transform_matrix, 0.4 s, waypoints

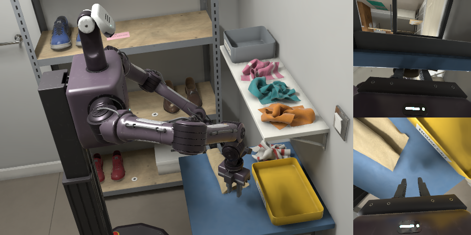R 487 -213 66, 0 0 -100, 71 -71 0, 30. L 475 75 14, 7 -100 0, 100 7 -1, 36. Base. Camera 240 -1318 1207, 4 82 -57, 99 -12 -9
right matrix: 0.705 0.709 0.004 0.487 0.709 -0.705 -0.003 -0.213 0.001 0.005 -1.000 0.066; gripper: 0.030
left matrix: -0.011 0.997 0.074 0.475 -0.001 0.074 -0.997 0.075 -1.000 -0.011 0.000 0.014; gripper: 0.036
base: 0.000 0.000 0.000

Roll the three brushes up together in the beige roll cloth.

left matrix: -0.009 0.997 0.075 0.475 -0.003 0.075 -0.997 0.075 -1.000 -0.009 0.002 0.014; gripper: 0.033
